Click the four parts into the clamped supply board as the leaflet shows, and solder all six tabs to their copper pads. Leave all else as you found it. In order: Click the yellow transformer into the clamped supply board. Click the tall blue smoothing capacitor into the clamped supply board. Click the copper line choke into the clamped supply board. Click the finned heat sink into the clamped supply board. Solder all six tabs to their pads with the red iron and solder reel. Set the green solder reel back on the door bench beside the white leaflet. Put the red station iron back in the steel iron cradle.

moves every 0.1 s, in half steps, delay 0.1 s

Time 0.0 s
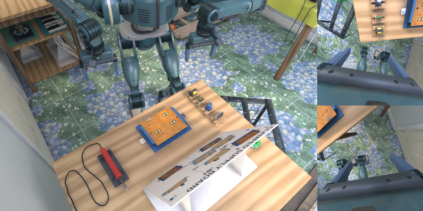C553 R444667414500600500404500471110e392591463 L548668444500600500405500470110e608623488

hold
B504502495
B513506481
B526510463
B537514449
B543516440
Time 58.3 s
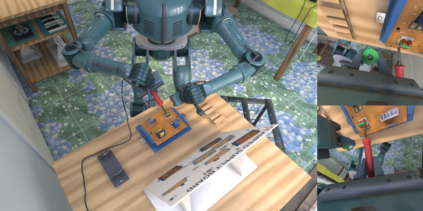C553 R497680404518589541415535461019e423643418 L523695409478579558412509453042e596654421

hold
hold
hold
hold
hold
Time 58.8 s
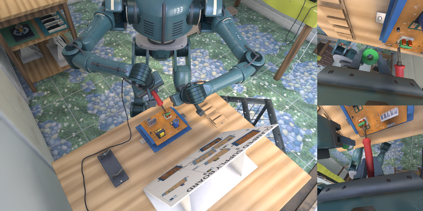C553 R497680404518589541415535461019e423643418 L523695409478579558412509453042e596654421

hold
hold
hold
hold
hold
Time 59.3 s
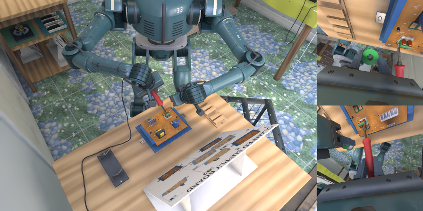C553 R497680404518589541415535461019e423643418 L523695409478579558412509453042e596654421

hold
hold
hold
hold
hold
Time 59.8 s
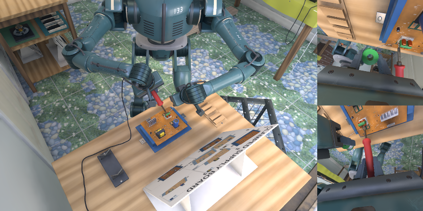C553 R497680404518589541415535461019e423643418 L523695409478579558412509453042e596654421

hold
hold
hold
hold
hold
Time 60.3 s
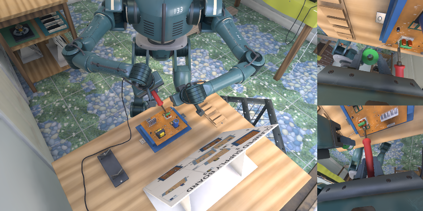C553 R497680404518589541415535461019e423643418 L523695409478579558412509453042e596654421

hold
R496496499 L501492502
R491488499 L499486503
R485488494 L492490496
R484494489 L484500491
R488504489 L486506490
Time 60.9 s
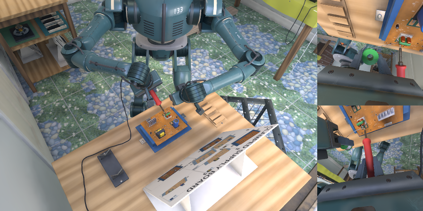C553 R495679403518590541415535461019e422642418 L522693409478579557412509453042e595653421

R498510494 L491510492
R502510499 L496510495
R502508499 L499506498
L500502500
hold
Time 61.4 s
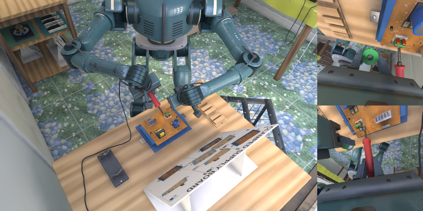C553 R494680402518589541415535461019e422643419 L520695408478579558412509453042e593654420

hold
hold
hold
R500502500 L500502500
L500504500
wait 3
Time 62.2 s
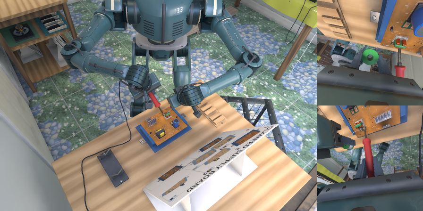C553 R495680402518590541415535461019e422643419 L520695408478579558412509453042e593654420

hold
hold
hold
hold
hold
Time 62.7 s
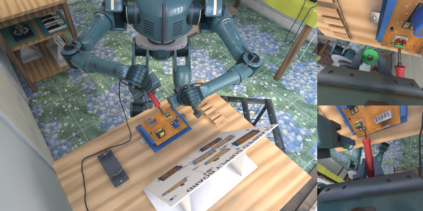C553 R495680402518590541415535461019e422643419 L520695408478579558412510453042e593654420

hold
hold
hold
hold
hold
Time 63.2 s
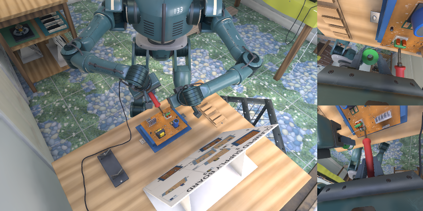C553 R495680402518590541415535461019e422643419 L520695408478579558412510453042e593654420

hold
hold
hold
hold
hold
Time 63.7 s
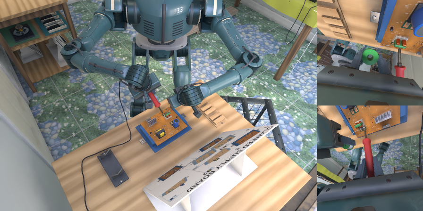C553 R494680402518590541415535461019e422643419 L520695408478579558412510453042e593654420

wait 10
R498488501 L503484503
R498474501 L508466504
R513462489 L524452490
R532466475 L540454474
R544486462 L549486463
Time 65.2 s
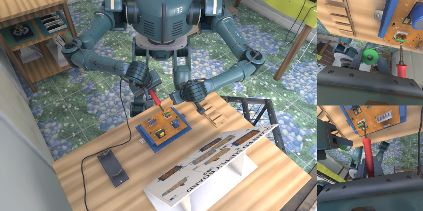C553 R497674399518589541415535461019e426640417 L525686405478579557412509453042e595650420

R548508461e558490485 L549520463e515492506
R533522472 L530536475e507490502
R515526489 L509534489e500498500
R505524496 L497528497e492506496
R503520497 L494520496
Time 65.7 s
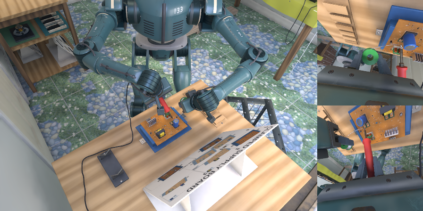C553 R505679393518590541415535461019e435640415 L531694400478579558412510453042e596649421

R502512499 L496512495
R500508500 L499508498
hold
R500502500
hold
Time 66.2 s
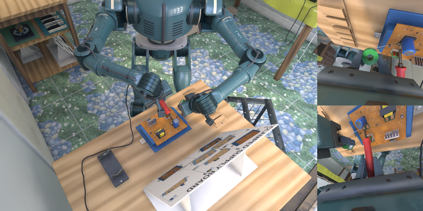C553 R505680393518590541415535461019e435641415 L531696399478579558412509453042e596650421

hold
hold
L500502500
hold
L500502500
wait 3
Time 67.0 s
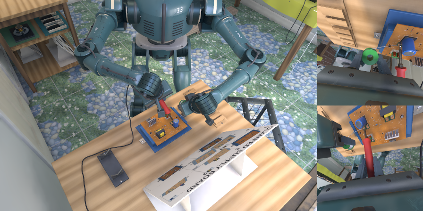C553 R505680393518590541415535461019e435641415 L531696399478579557412509453041e596650421

hold
L500502500
L500504500
hold
hold
